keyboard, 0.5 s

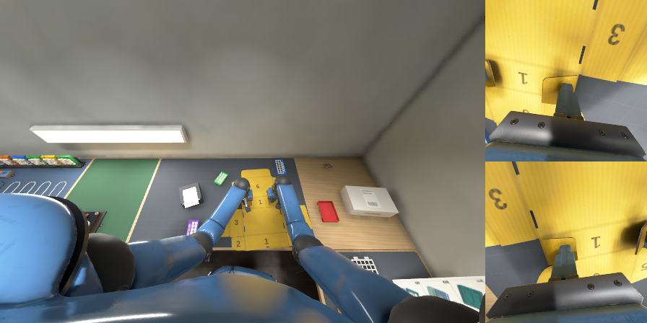R 174 890 418, -9 99 6, -99 -8 -9, 0. L 13 889 404, 7 99 7, -99 8 -7, 0. Base. Camera 924, 0 78 62, 100 0 0

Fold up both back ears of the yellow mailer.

R> d46 r18 s89 l2 L> a31 r18 s95 j2
